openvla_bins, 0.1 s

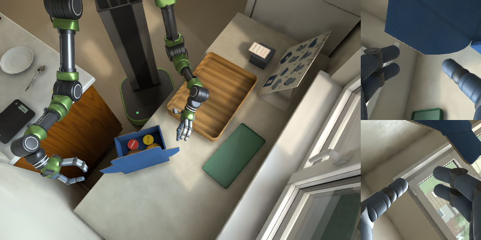R -408 222 997, 90 27 34, 36 -91 -22, 30, tips 0 -24 146, 12 22 147, -12 22 146. L 3 86 1188, -27 93 -26, -41 13 90, 49, tips 0 34 145, 12 -32 147, -12 -33 147. Base. Camera 2120, -3 -37 -93

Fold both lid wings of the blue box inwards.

130 127 134 121 116 121 59 128 128 128 128 128 128 128 128 128 130 128 127 121 140 131 95 128 128 128 128 128 128 128 129 128 128 128 128
